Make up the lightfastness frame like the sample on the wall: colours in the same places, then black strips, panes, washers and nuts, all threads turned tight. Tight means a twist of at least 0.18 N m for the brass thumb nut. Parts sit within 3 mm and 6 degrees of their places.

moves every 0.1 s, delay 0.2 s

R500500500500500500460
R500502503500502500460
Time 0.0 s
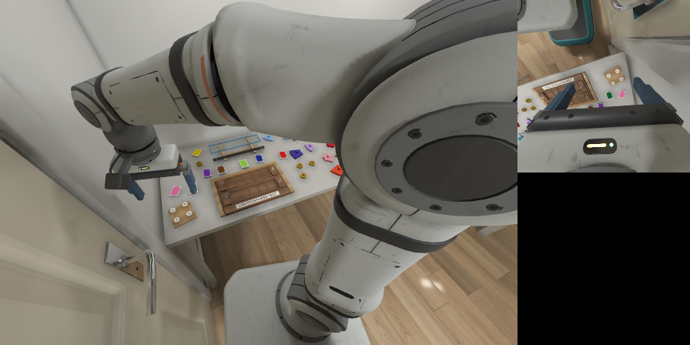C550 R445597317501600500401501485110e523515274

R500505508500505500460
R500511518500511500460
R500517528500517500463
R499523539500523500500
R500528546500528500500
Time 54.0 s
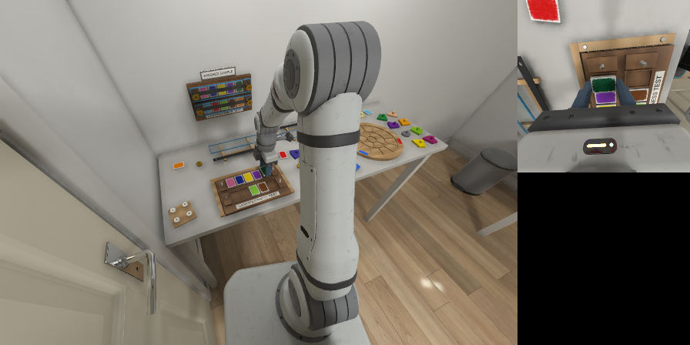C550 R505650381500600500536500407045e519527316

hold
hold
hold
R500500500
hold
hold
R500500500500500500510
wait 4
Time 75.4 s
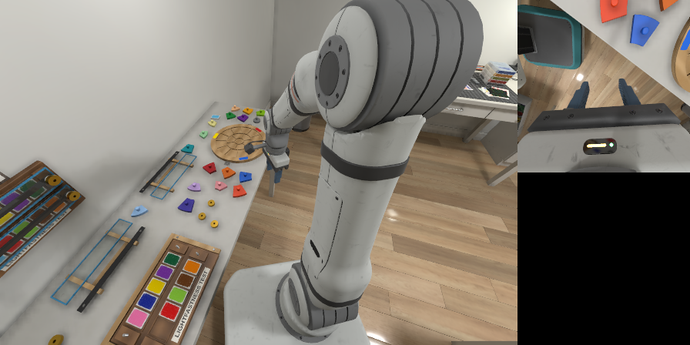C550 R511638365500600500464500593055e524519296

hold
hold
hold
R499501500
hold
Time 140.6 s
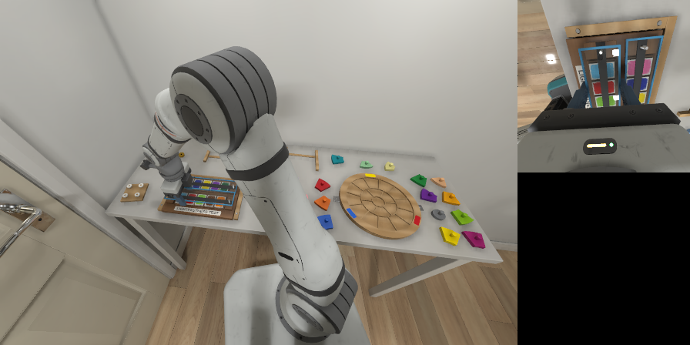C550 R433649349502600503513497599055e488530303

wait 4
R500503500
R500506500501500500500
R500508500
R500507500
R500506500
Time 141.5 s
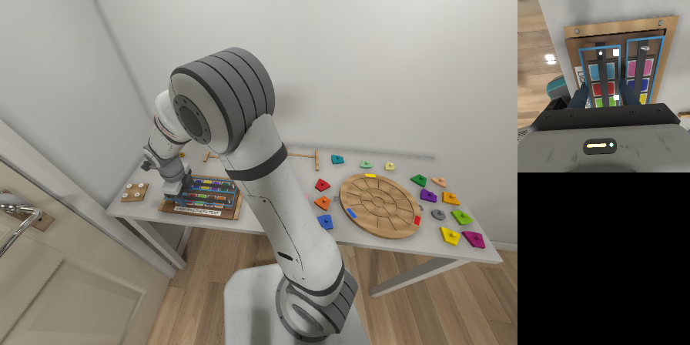C550 R433651349501600504513496599055e487531304

R500509500
R500512500
R500515500
hold
hold
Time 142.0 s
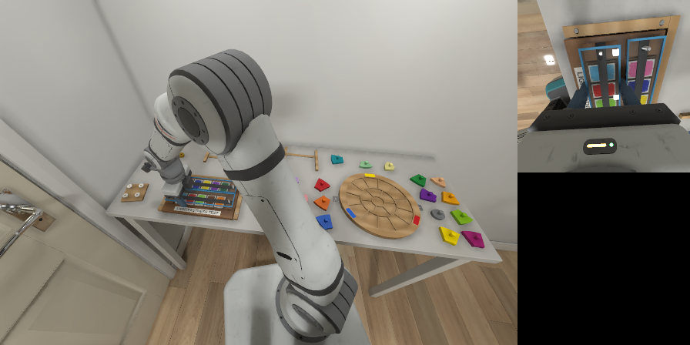C549 R433652350501600504513496599056e486531305

R501512500499500500500
hold
hold
R501507500
R501503500
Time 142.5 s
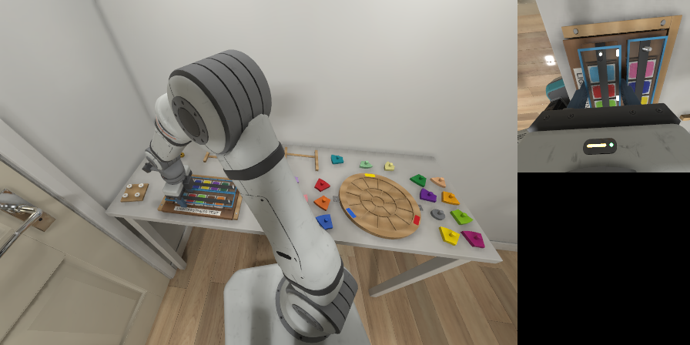C549 R433652350500600504513496599055e486531305

R501498500
R501494500
R500493500
R500495499
hold
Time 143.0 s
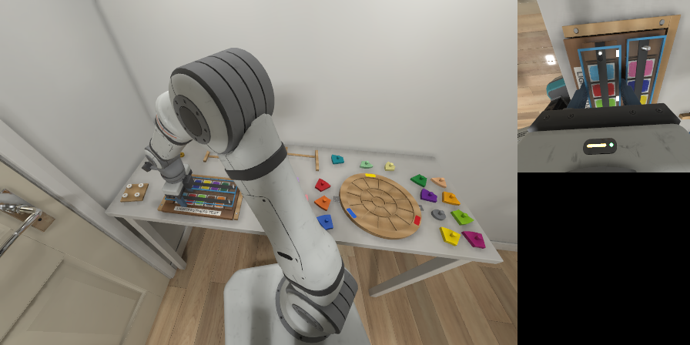C550 R433650350501600503513497599055e488531304

R500499500
hold
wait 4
R494500501
R488500501499500500500
R485501502498500500500
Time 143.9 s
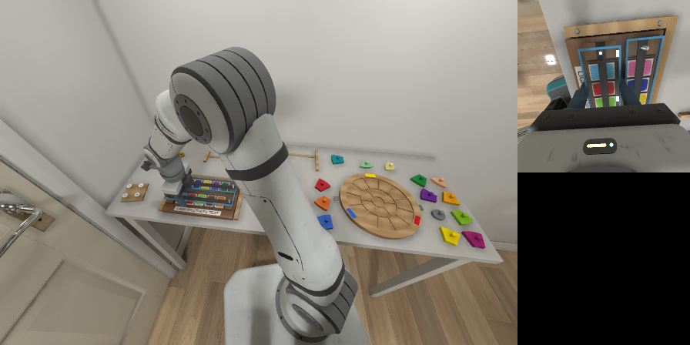C550 R433650349501600503513497599055e487531304

R486501502498500501500
R491501501499500503500
R496502500500500504500
R499503500501500505500
R499504501501500505500
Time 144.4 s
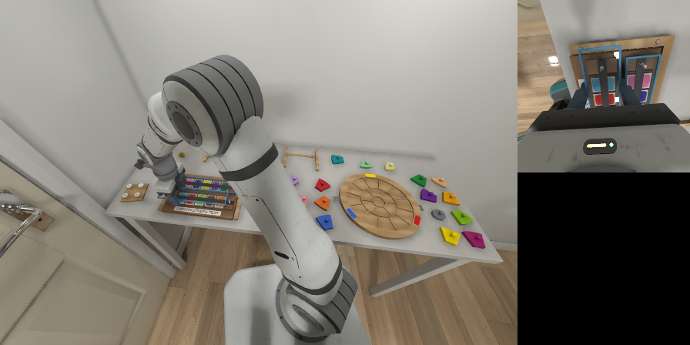C550 R427650350498600501513499599055e485533305

R500504500
R500503500
R500502499
hold
hold
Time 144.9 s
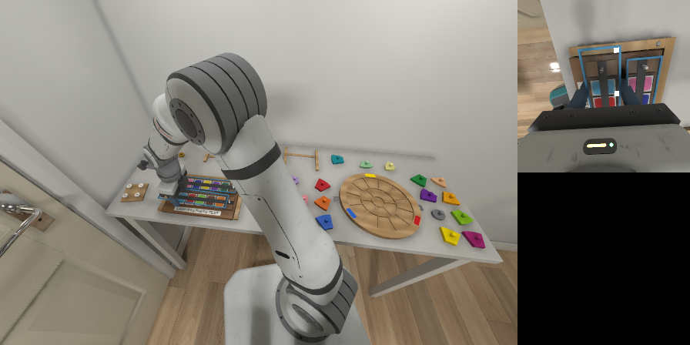C550 R426652350493600502513499599055e485533306

hold
hold
R500500500500500500510
R500500500500500500503
hold
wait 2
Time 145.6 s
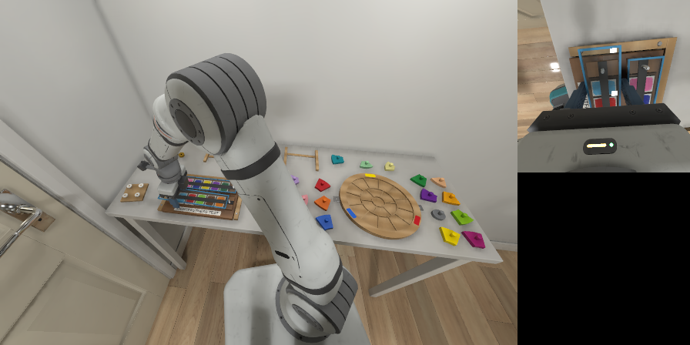C550 R426653350493600502513499599065e485533306

hold
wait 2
R501496500
R501492500
R501488500
R501488500
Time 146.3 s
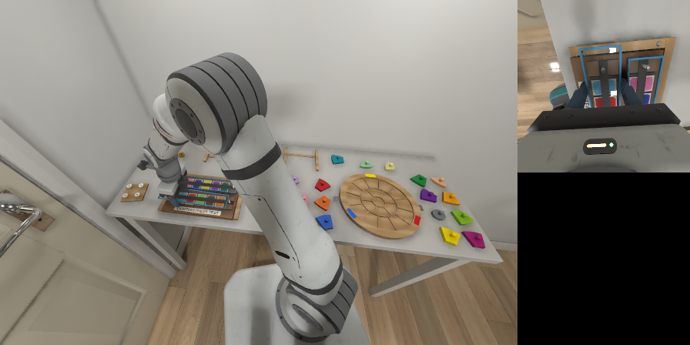C550 R426651350493600502513499599058e486532305

R501492500
R500497500
hold
hold
hold
R500500499500500500488
